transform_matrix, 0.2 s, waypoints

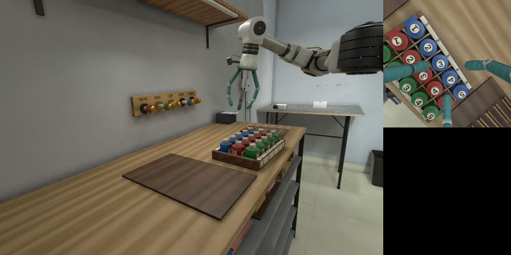R 129 -575 199, 9 -16 -98, -70 -71 5, 64, tips 0 -39 199, 34 19 199, -33 19 199. Base. Camera 691 25 303, -47 -85 -23, -87 49 -5
matrix: 0.709 -0.699 0.093 0.129 -0.682 -0.713 -0.160 -0.575 0.178 0.050 -0.983 0.199; gripper: 0.064; thumb: 0.000 -0.039 0.199; index: 0.034 0.019 0.199; middle: -0.033 0.019 0.199
base: 0.000 0.000 0.000

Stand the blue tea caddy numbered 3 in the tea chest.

done
